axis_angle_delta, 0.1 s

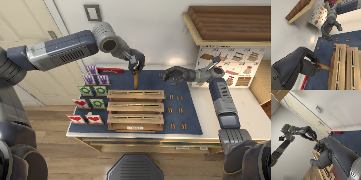R 453 -155 274, -63 78 0, 78 63 -1, 36, tips 15 21 125, 21 73 126, 4 72 126, -13 73 121, -27 74 109. L 504 -4 279, 0 1 -100, -65 76 1, 9, tips 17 -34 124, 24 -57 125, 6 -58 126, -10 -40 59, -21 -39 54. Base. Head 0 54. Camera 107 -1 682, 58 0 -82, 0 -100 0

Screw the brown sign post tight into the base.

right position: 0.0 0.0 0.0; thumb: 0.0 0.0 0.0; ring: 0.0 0.0 0.0; little: 0.0 0.0 0.0
left position: 0.1 0.0 0.1; rotation: -0.03 0.00 -1.00 20.6; gripper: 0.0; thumb: -0.2 -1.9 -0.7; index: -0.2 0.9 -0.4; middle: 0.0 1.1 -0.5; ring: 0.0 -0.1 -0.2; little: 0.0 -0.1 -0.2
base: 0.0 0.0 0.0
